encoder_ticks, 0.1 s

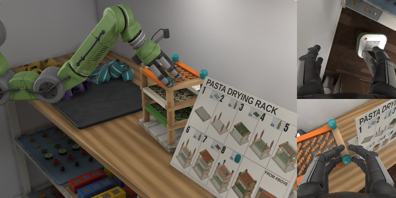R joints 57 6 72 60 140 125 -139, 405 -672 257, 39 -48 -79, -77 -63 0, 8, tips 18 -11 147, 18 13 147, -18 20 147, -18 -20 146. L joints 55 -52 93 77 107 162 142, 246 436 68, 0 0 -100, 0 -100 0, 126, tips 18 74 147, 18 -74 147, -18 -74 147, -18 74 147. Torso joints 691. Base. Camera -744 -1438 803, 73 55 -41, 58 -81 -5
2701,2119,2866,2736,3643,3472,471,8,18,-11,147,18,13,147,-18,20,147,-18,-20,146,2678,1454,3105,2923,3269,3894,3663,126,18,74,147,18,-74,147,-18,-74,147,-18,74,147,691,0,0,2048

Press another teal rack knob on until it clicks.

2698,2122,2866,2731,3635,3473,477,0,18,-6,147,18,8,147,-18,19,146,-18,-19,147,2678,1454,3105,2923,3269,3894,3663,126,18,74,147,18,-74,147,-18,-74,147,-18,74,147,691,0,0,2048
